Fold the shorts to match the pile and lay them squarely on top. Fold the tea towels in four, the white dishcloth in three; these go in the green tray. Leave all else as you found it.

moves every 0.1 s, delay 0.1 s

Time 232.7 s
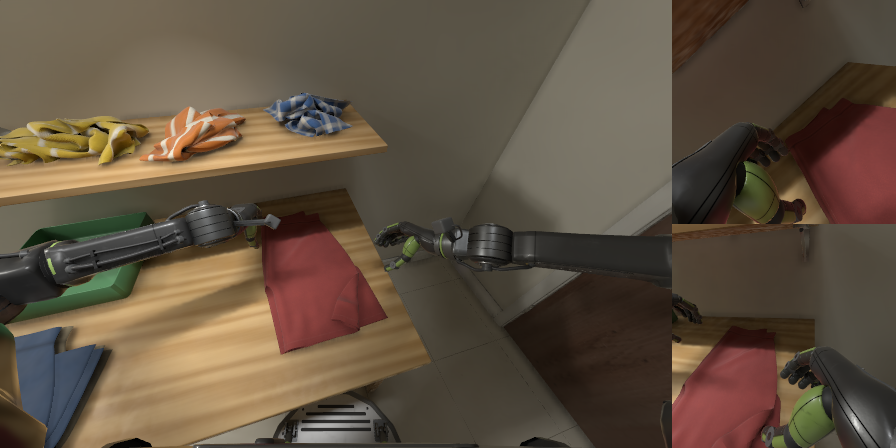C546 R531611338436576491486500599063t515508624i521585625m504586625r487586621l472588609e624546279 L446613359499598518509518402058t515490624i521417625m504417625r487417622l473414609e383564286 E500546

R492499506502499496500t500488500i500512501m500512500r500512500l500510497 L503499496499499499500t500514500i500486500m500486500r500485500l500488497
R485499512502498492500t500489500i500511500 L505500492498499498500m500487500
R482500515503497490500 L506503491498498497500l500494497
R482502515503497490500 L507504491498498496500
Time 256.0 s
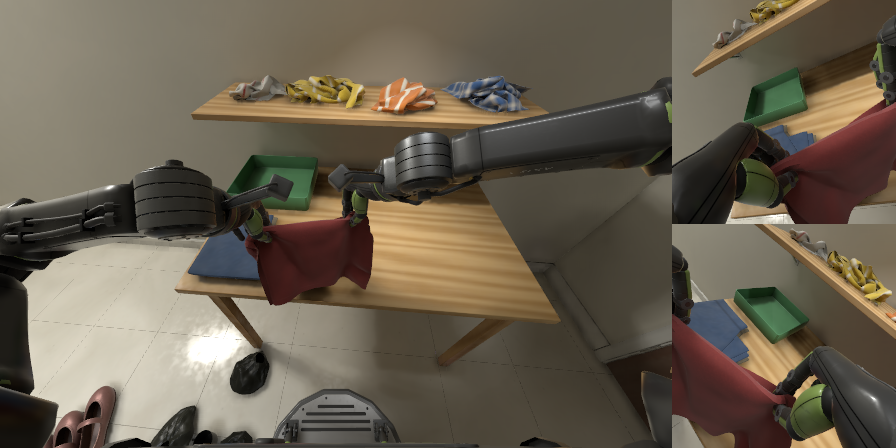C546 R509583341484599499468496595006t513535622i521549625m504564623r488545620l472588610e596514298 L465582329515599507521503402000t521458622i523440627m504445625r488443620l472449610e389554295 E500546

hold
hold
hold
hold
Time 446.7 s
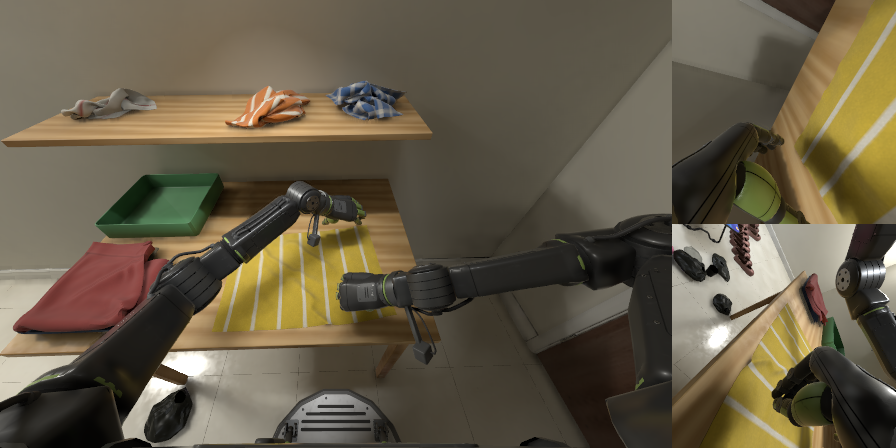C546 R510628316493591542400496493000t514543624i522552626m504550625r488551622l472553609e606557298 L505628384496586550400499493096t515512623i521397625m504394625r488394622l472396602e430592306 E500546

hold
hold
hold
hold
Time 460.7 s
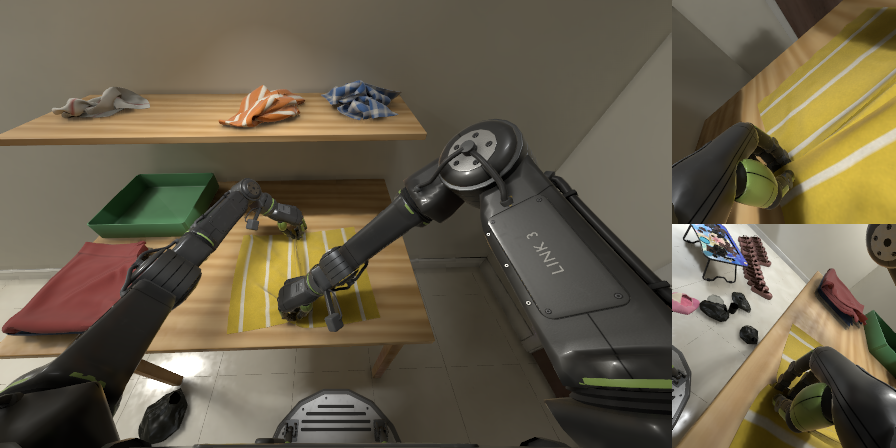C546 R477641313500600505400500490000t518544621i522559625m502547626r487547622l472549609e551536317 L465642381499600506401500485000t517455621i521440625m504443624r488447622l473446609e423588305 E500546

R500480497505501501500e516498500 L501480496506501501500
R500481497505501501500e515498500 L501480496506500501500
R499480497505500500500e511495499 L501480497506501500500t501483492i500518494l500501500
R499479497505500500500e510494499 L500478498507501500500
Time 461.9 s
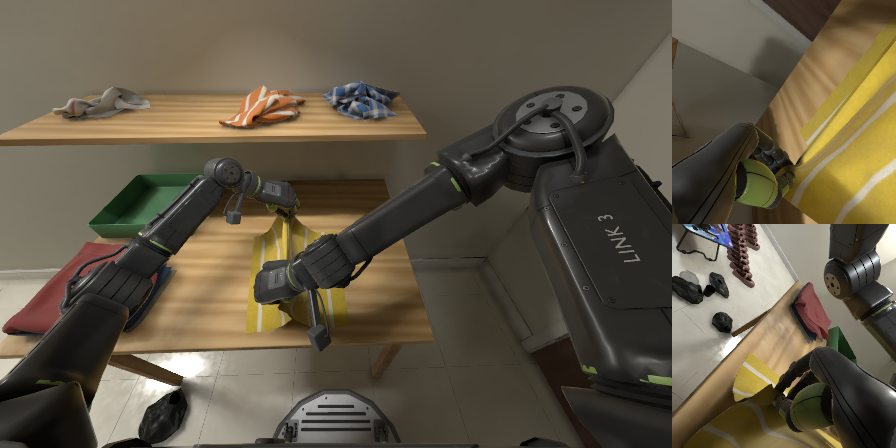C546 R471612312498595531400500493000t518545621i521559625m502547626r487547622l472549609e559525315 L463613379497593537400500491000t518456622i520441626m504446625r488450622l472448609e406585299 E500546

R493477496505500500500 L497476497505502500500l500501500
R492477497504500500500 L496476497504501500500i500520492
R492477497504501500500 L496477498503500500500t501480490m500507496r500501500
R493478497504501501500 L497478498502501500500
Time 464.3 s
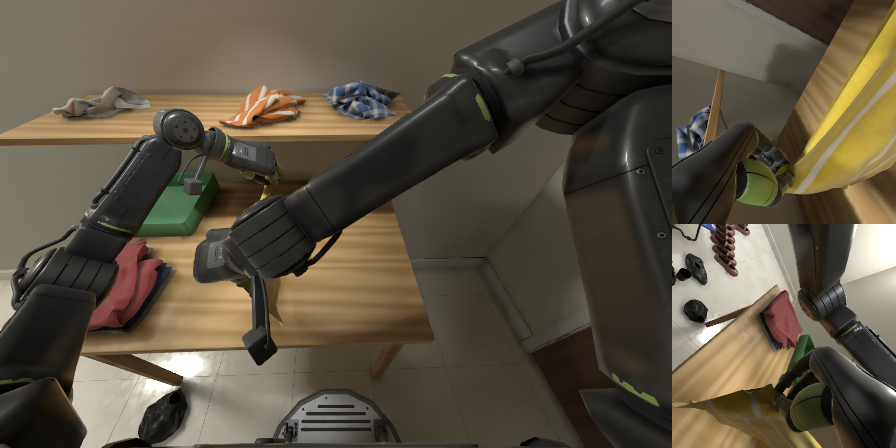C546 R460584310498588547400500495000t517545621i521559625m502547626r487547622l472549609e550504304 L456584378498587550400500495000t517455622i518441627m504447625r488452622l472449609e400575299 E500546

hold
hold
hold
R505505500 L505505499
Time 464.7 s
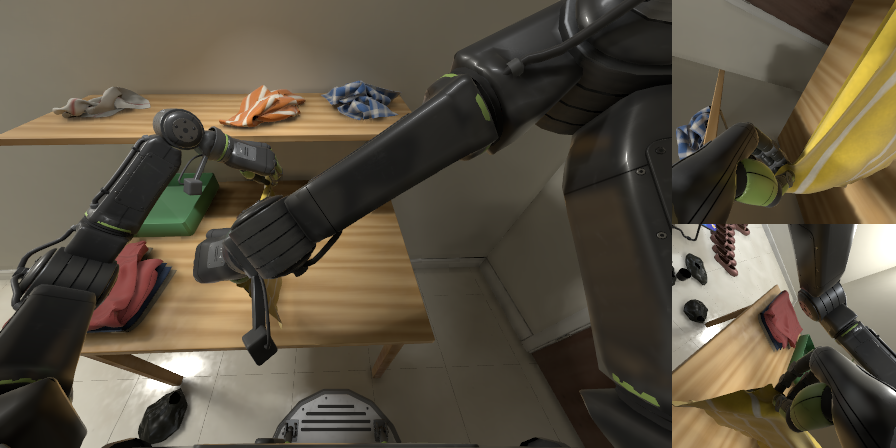C546 R460584310498588547400500495000t517545621i521559625m502547626r487547622l472549609e550505304 L456584378498587550400500495000t517455622i518441627m504447625r488452622l472449609e400575299 E500546

R509511501 L509511498500500501500
R512512501 L512513498499500501500
R513511501 L514511499499500501500
R515510500500500501500 L515510499
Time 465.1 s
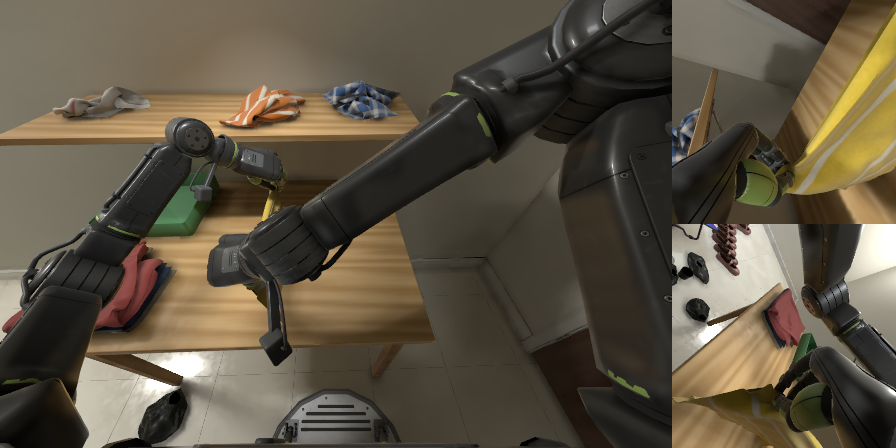C546 R464590311498588547400500495000t517545621i521559625m502547626r487547622l472549609e553508306 L461590378496587549400499495000t517455622i518441627m504447625r488452622l472449609e402577299 E500546

R516508499 L516508499499500501500
R518507499 L518507499499500502500
R519508500 L519507499
R519509500 L519508499499500501500
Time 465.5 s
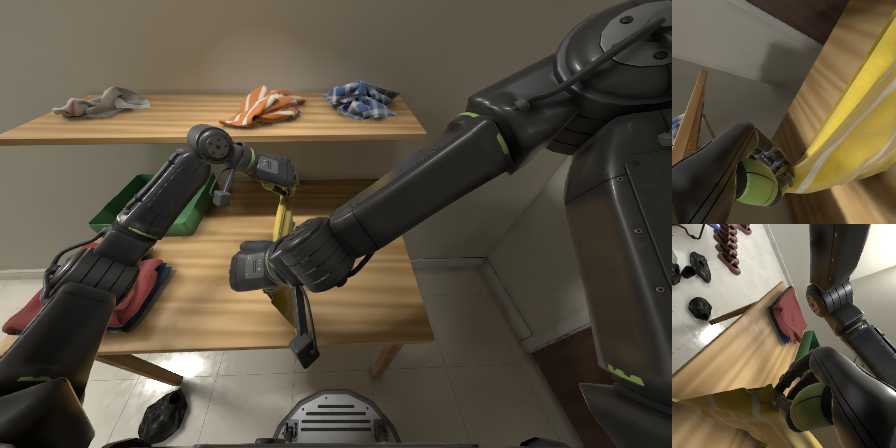C546 R471594311497588547400499495000t517545621i521559625m502547626r487547622l472549609e560512309 L468594378495588548400497495000t517455622i518441627m504447625r488452622l472449609e406579302 E500546

R518510499 L518510500499500502500
R518511500 L518511500499500502500
R518513500e515512504 L518512500498500502500
R518514500e515512504 L518513500
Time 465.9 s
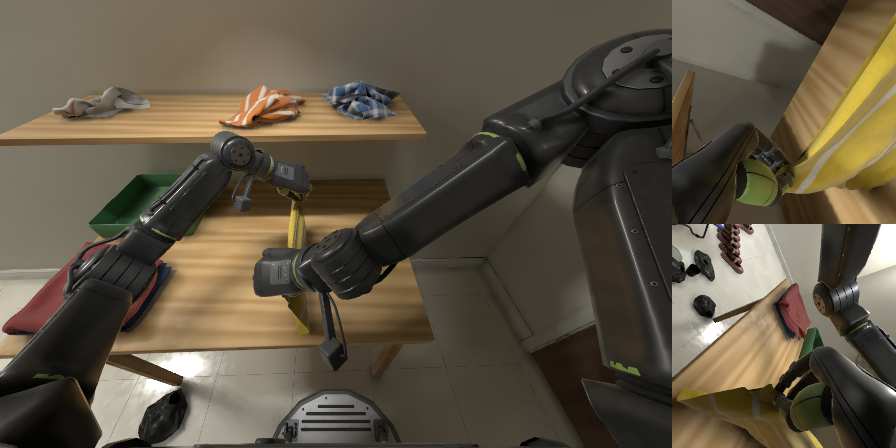C546 R478598311497588547400499495000t517545621i521559625m502547626r487547622l472549609e565516310 L474599378493589546400495495000t517455622i518441626m504447625r488452622l472449609e410580303 E500546

R518515500500500501500e517516504 L519514499499500502500
R518516499 L519516500498500502500
R519517499 L519517500498500502500
R519517500 L518517500499500502500
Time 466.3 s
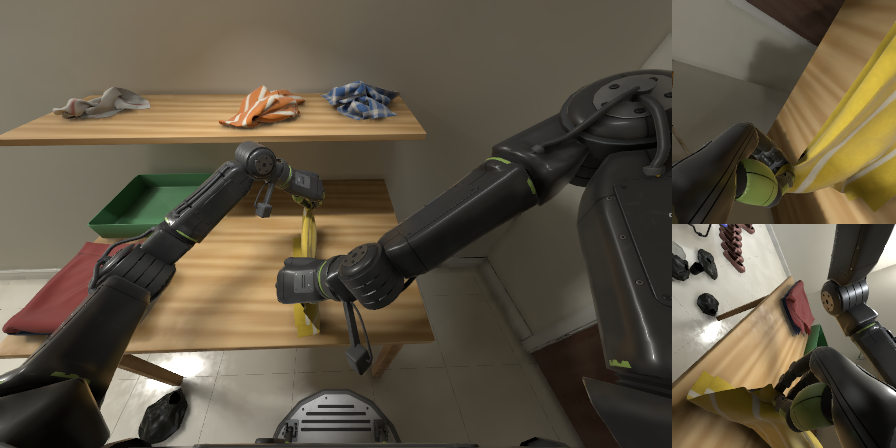C546 R487607311496588547400498495000t517545621i521559625m502547626r487547622l472549609e575525312 L483607378490590543401491495000t517455622i518441626m504447625r488452622l472449609e417583306 E500546

R518517500e524525502 L518517499499500502500
R518517500500500501500e528531500 L519517500498500502500
R518517500e528532497 L519517500498500502500
R518517500e525531494 L519516500499500502500
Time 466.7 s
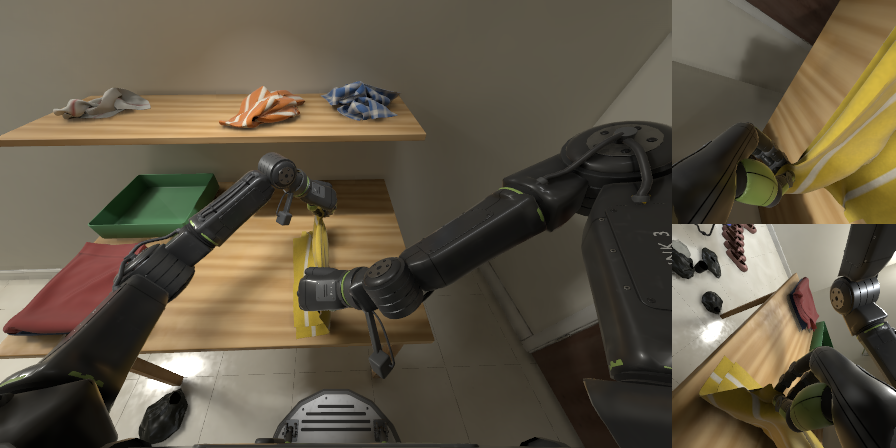C546 R495615312495588546400498495000t517545621i521559625m502547626r487547622l472549609e586538312 L491616379487591540401488495000t517455622i518441626m504447625r488452622l472449609e424585308 E500546

R518516500e525526492 L518516500498499502500
R517515500e524521491 L518514500498499502500
R517515500500500501500e524522488 L518514500499500502500
R517516500 L516515500499500503500
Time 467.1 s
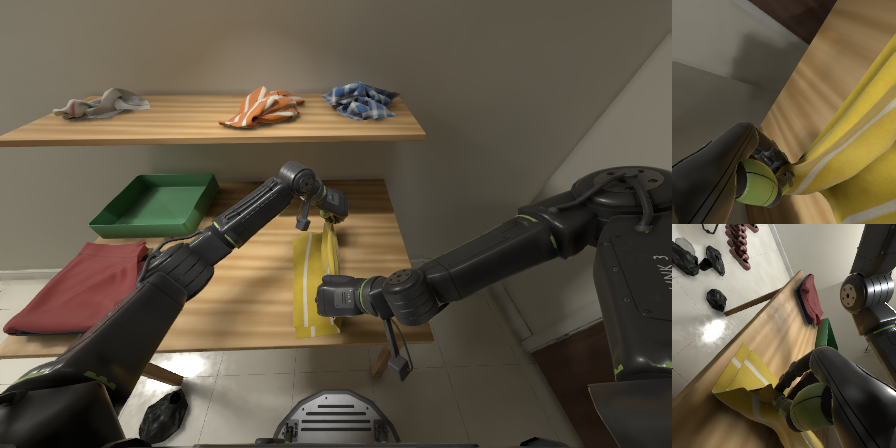C546 R502623312495588547400497495000t517545621i521559625m502547626r487547622l472549609e597549307 L499623379483591538401484495000t517455622i518441626m504447625r488452622l472449609e432586309 E500546

R516515500 L516515500498500502500
R514514500e518515488 L516513500498500502500
R514514500500500501500e519520484 L514514500
R514514500e520521482 L514513500499499502500
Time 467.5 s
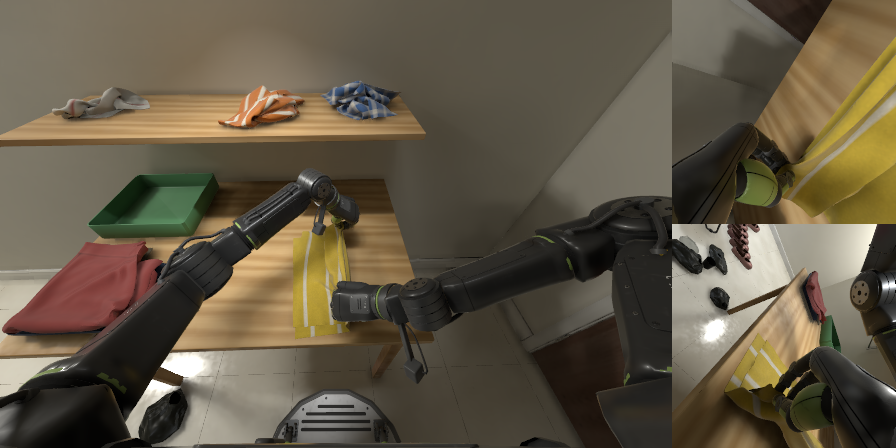C546 R509629312494588546400496495000t517545621i521559625m502547626r487547622l472549609e605556301 L506630380480592535402480495000t517455622i518441626m504447624r488452622l472449609e440586310 E500546

R513513500e518520482 L514513499498499502500
R512513500e517519482 L513513500
R511512500e513515484 L511512500499500502500
R511512500501500501500e512512484 L511511500499500502500
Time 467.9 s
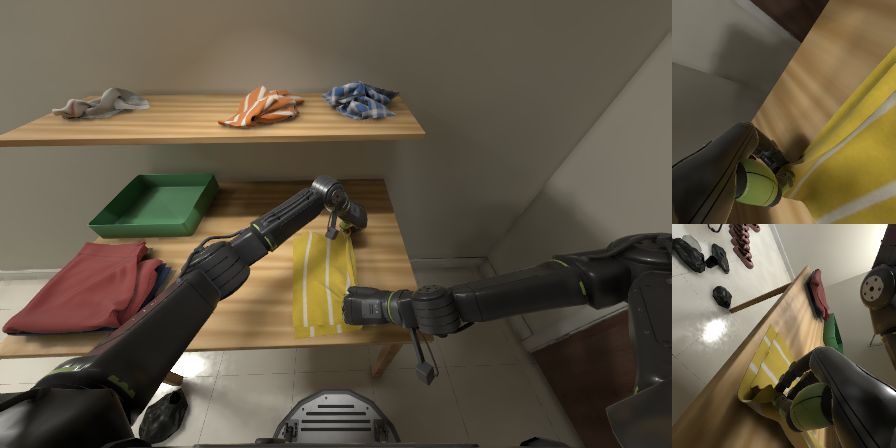C546 R515636313494588546400496495000t517545621i521559625m502547626r487547622l472549609e612565294 L512636380477592532403477495000t517455622i518441626m504447624r488452622l472449609e449586311 E500546

R510512500e511512485 L511511500499500502500e518493502
R510512500e509511486 L510511500498500502500e517490502
R509511500e508509488 L509510500e516490503
R505506500e505505492 L505506499
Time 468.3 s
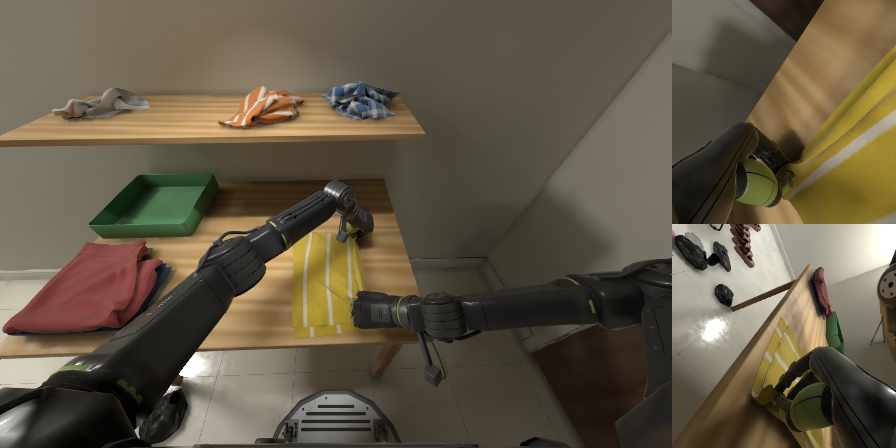C546 R520641313493588547400495495000t517545621i521559625m502547626r487547622l472549609e616569287 L516642380474592530403474495000t517455622i518441626m504447624r488452622l472449609e456582312 E500546

L501501499500499500500
hold
L498499499500500500500
L499498499
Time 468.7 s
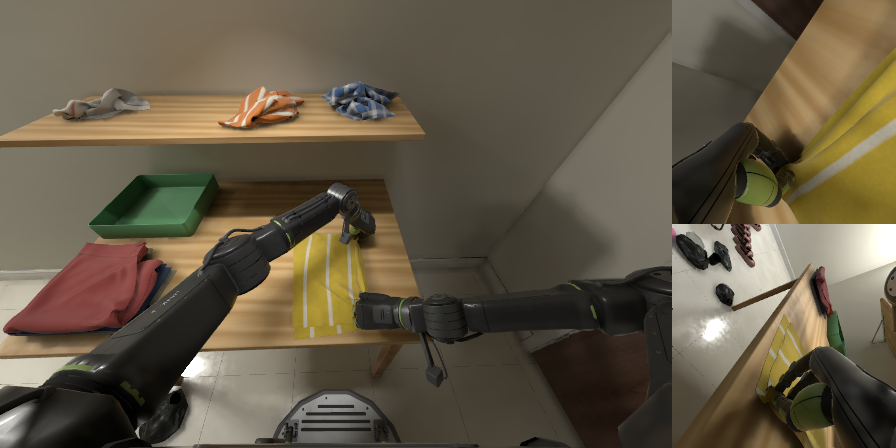C546 R520642313493588547400495495000t517545621i521559625m502547626r487547622l472549609e616570286 L517643380474592530404474495000t517455622i518441626m504447624r488452622l472449609e457582312 E500546

hold
hold
R499499499 L498499499
R498499499
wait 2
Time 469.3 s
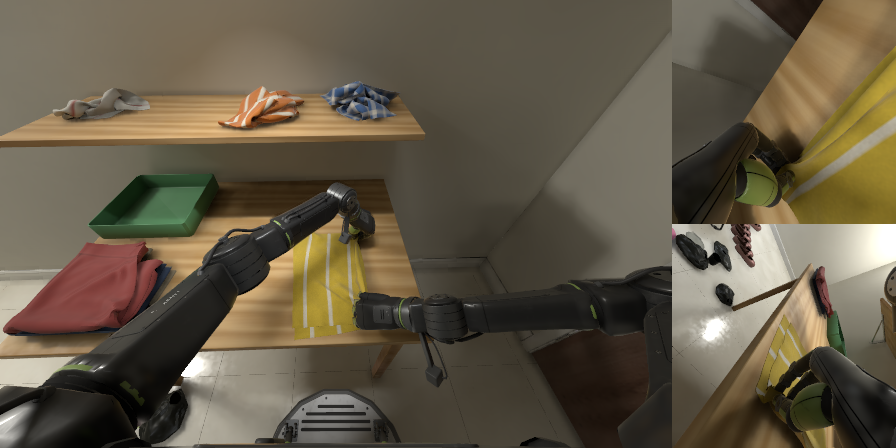C546 R520642313493588547400495495000t517545621i521559625m502547626r487547622l472549609e616570287 L517643380474592530404474495000t517455622i518441626m504447624r488452622l472449609e457582312 E500546

R499499499
hold
R500498499t500515493i499488495m502495496r500503500l500502501 L500498499t500484493i502517494m500504498r499497501l499498500
R502498499t499497500i500501499m501510500r499514502l497513502 L502497499t499502500i503502498m500491501r499488501l498488502
R504497499t498476503i500516501m501527501r498531502l498525501 L503496498t498524502i503485499m500481501r500477501l498478501
R504497499t498468503i501520500m500530500r499531501l500526500 L504496498t497531502i501483499m500476500r500474500l501473500e503493503
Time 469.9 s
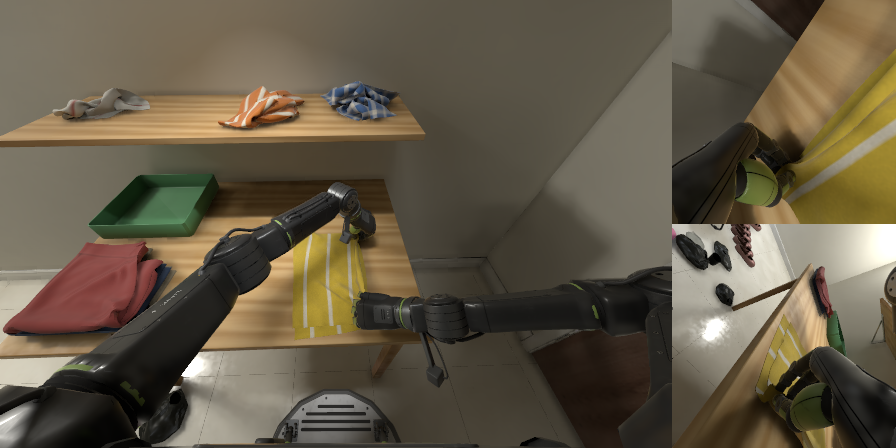C546 R521642313493588547400495495000t517544621i521560625m503552626r487555623l470557611e616570286 L517642380474592530404474495000t518456622i520441626m504443625r487444622l471442611e457582312 E500546

R503497499t498471502i500519500m501519499r501520498l502518499 L504496499t498529502i500479500m500483500r501484499l502482499e504492503
R503496499t499486501i500509500m501511499l501510499 L503496500t499514501i500489500m500490500r500490499l502489498e505494502
R504496499500500500500t500496500l502506499 L504497499r500494499e505495500
R504497499 L504496499i500499500e505494501
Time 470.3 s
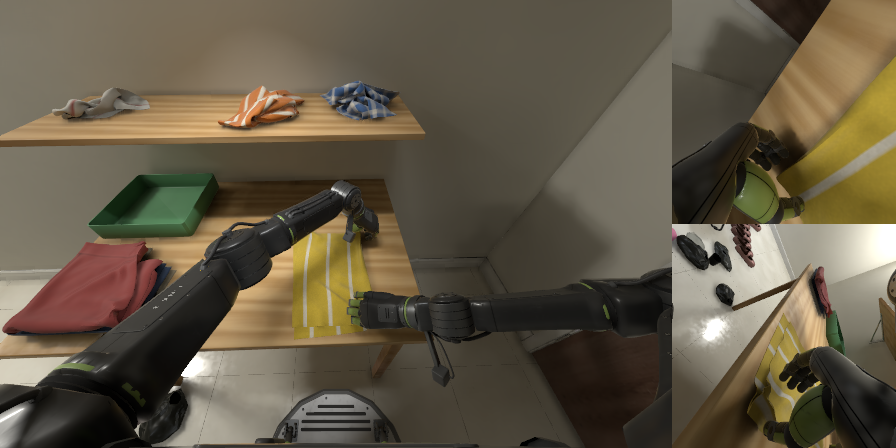C546 R523640313493588547400495495052t515513625i521581625m504579625r487581622l471580610e618568285 L519641380474592530404474495052t515487625i521420626m504421625r487422622l472419610e458579313 E500546

R503497499i500499500 L503496499e505494501
R503497499 L503497498e505495501
R504497500 L504496498e506495501
R504497500 L504496499e506495500
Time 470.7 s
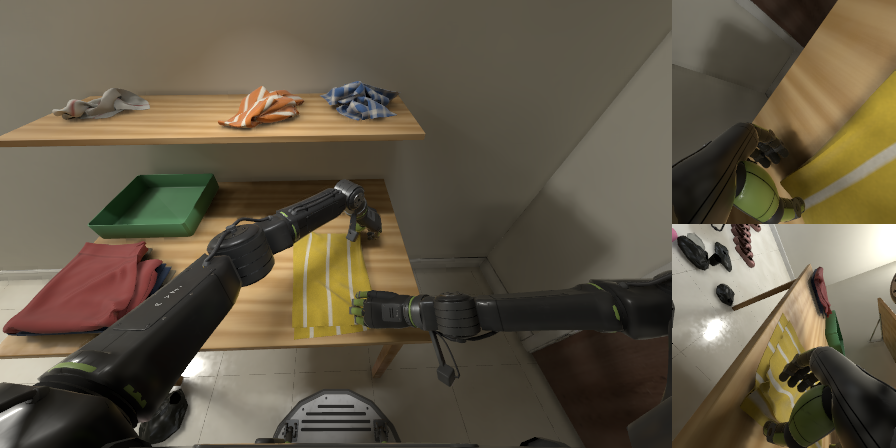C546 R525639313493588547400495495052t515513624i521580626m504581625r487581622l473583610e620566283 L522640380474592530404474495052t515487625i521419626m504420625r487419621l472417609e461576313 E500546

R502497499 L502497499e505496501
hold
R500499499 L499498499
hold
hold
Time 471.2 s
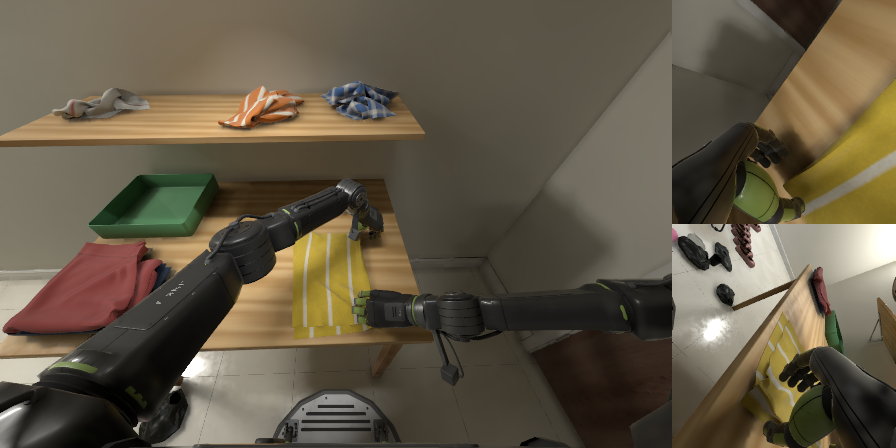C546 R526639313493588547400495495052t515513624i521580626m504581625r487581622l473583610e620565282 L522639380474592530404474495052t515487625i521419626m504420625r487419621l472417609e461575314 E500546

R501487501499503499500 L502487498499497498500
R502476502497507498500 L504476497498494495500e492487506
R502474501497508497500 L502474497498492494500
R501477501497508497500 L500478496497492495500
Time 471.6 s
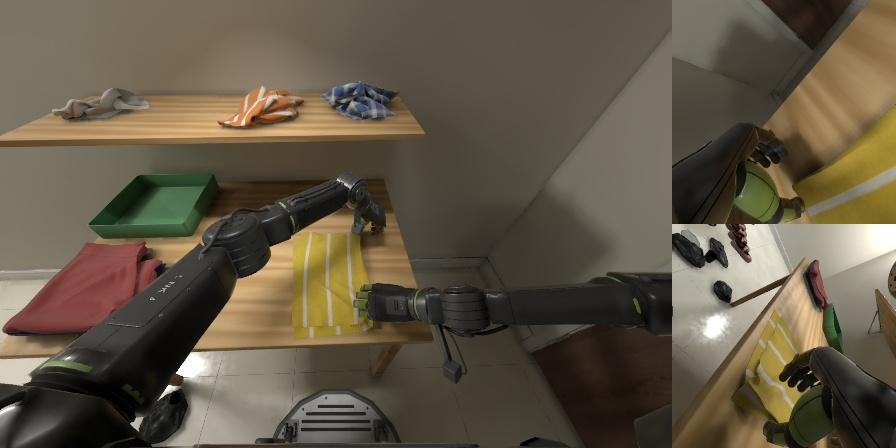C546 R527631314499590544400497503052t515513624i521580626m504581625r487581622l473583610e621560283 L524632380477594526403480488052t515487625i521419626m504420625r487419621l472417609e457571315 E500546

R500483502497508498500 L499482495498492496500
R500489503497509499500 L497485496499491496500
R499492504497509500500 L493488495499490496500
R499493504497509501500 L489488493499489496500
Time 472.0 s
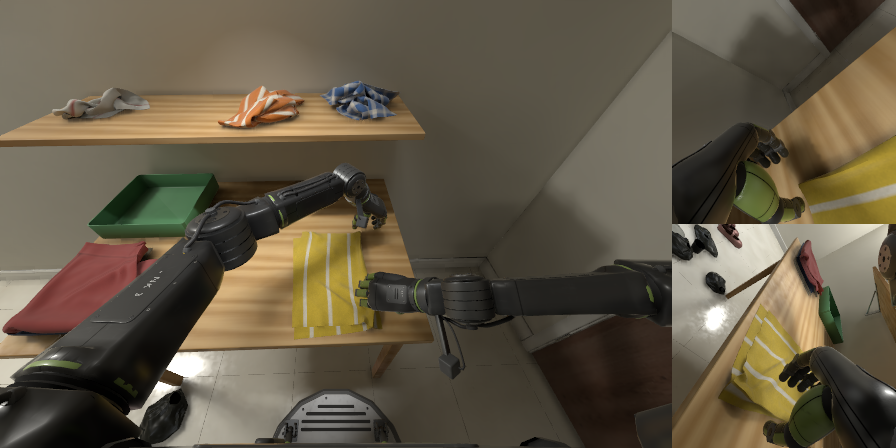C546 R528626315506592539401499516052t515513624i521580626m504581625r487581622l473583610e620558284 L523625378480596521404485475052t515487625i521419626m504420625r487419621l472417609e451569317 E500546

R499492506497509502500 L485488492499489497500
R499493506496509502500 L481489491499489497500
R499493507496510501500 L476490490499489496500
R499494507497511501500e495496507 L473490490498488496500
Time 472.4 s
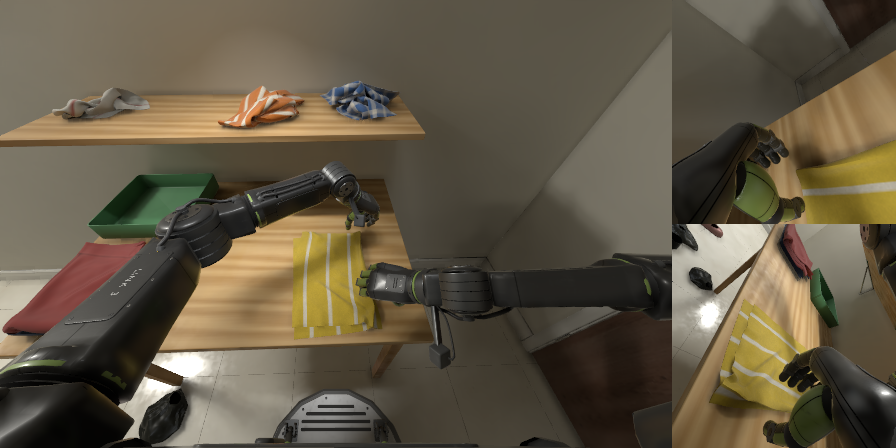C546 R528623318509594533405498531052t515513624i521580626m504581625r487581622l473583610e619558286 L515621374482597516409490459052t515487625i521419626m504420625r487419621l472417609e438569317 E500546

R498494508497511502500e496497506 L470490489498488496500
R499494508496511502500 L467490488499488496500
R499495508496511502500 L464492487499487497500
R499495509496511502500 L463492487499487497500
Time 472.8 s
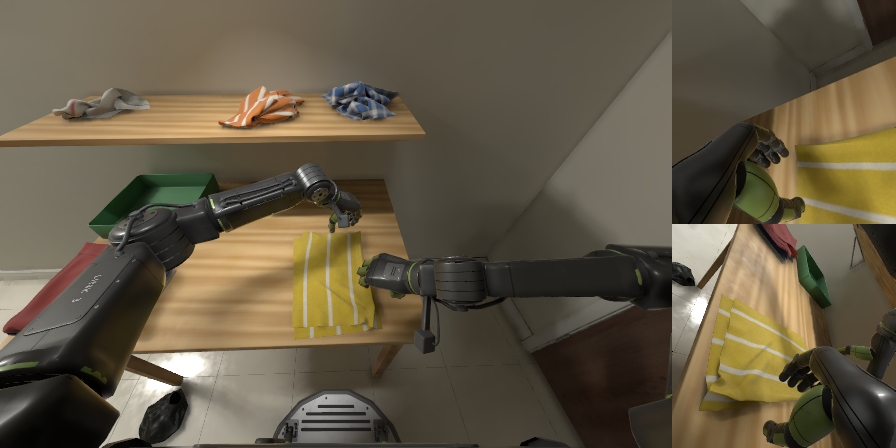C546 R528621322511596526412498547052t515513624i521580626m504581625r487581622l473583610e618557288 L501617369485598512419495442052t515487625i521419626m504420625r487419621l472417609e422569313 E500546

R499496509496512501500 L463493487498487496500
R499495510496512501500 L463494487498486496500
R499495510496512502500 L465496488499486496500
R500495509496512502500 L468496488499487496500
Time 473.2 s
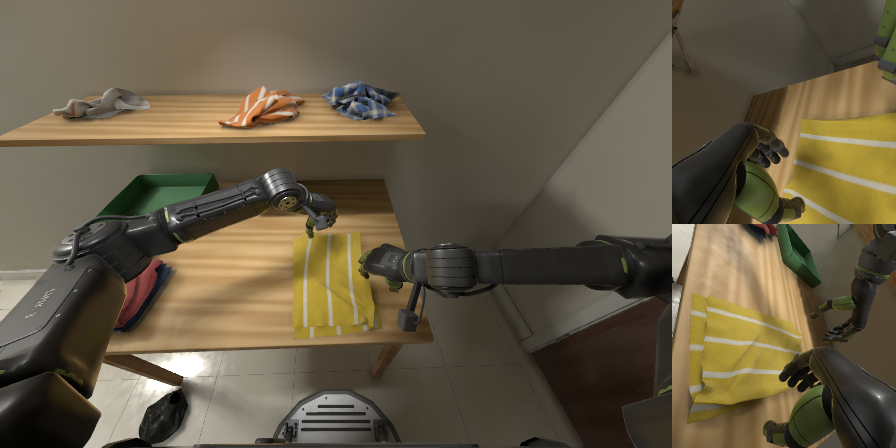C546 R528620326512598517422499562052t515513624i521580626m504581625r487581622l473583610e616557291 L486615364490599508433499426052t515487625i521419626m504420625r487419621l472417609e407570306 E500546

R500495509497512502500 L472497489498487496500
R500495508497512503500 L475499490498487496500
R502495508497512504500 L477499490499488496500
R503496508498513505500 L478499490499489496500
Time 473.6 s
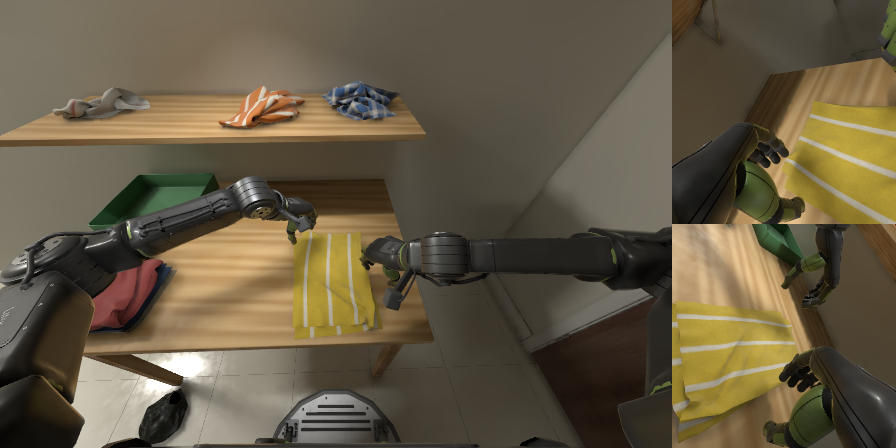C546 R529618330510599510435499576052t515513624i521580626m504581625r487581622l473583610e614557293 L475614360495600504448501414052t515487625i521419626m504420625r487419621l472417609e397571299 E500546

R503495508498513506500 L480499491498489496500
R504495507498512505500 L481499491498489497500
R505496507498512505500 L482499492498490497500
R505496507498511505500 L483499492499490497500
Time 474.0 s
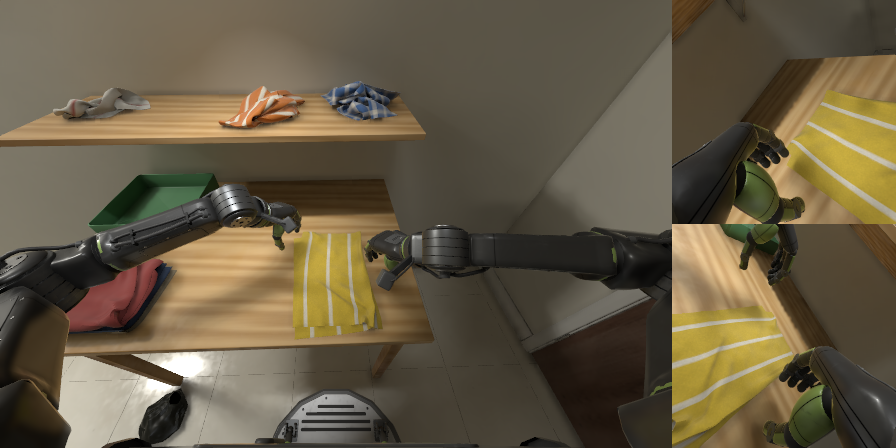C546 R530617334503600505451497587052t515513624i521580626m504581625r487581622l473583610e615558292 L466614356501600502463502407052t515487625i521419626m504420625r487419621l472417609e391572293 E500546

R505496507498511504500 L484499492499490497500
R505496506498511504500 L484499492499491496500e490496489
R505497506498510505500 L485499493499491496500
R505497506498510504500 L487499493499491497500
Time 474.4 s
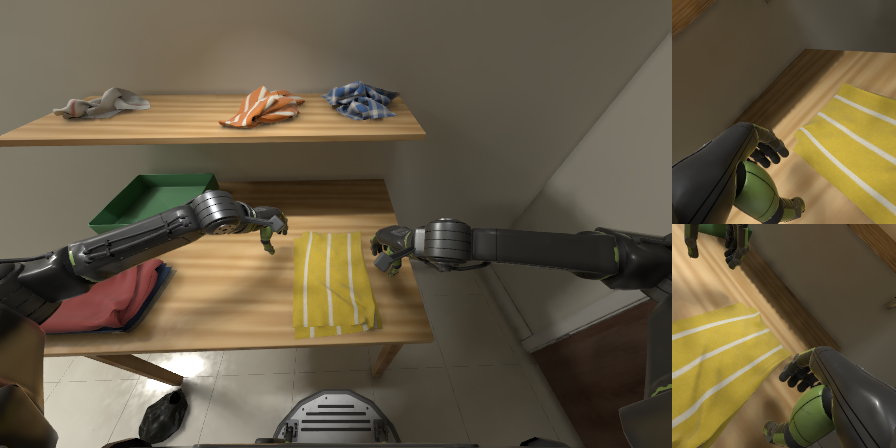C546 R532616337497600502466497594052t515513624i521580626m504581625r487581622l473583610e616559291 L459614353506600501478502403052t515487625i521419626m504420625r487419621l472417609e386571287 E500546

R505496505498510504500 L488500494498492498500
R505497505498509504500 L488500494498492497500
R506498505498508504500 L489499494499492497500
R506497504499509504500 L489498494500492498500
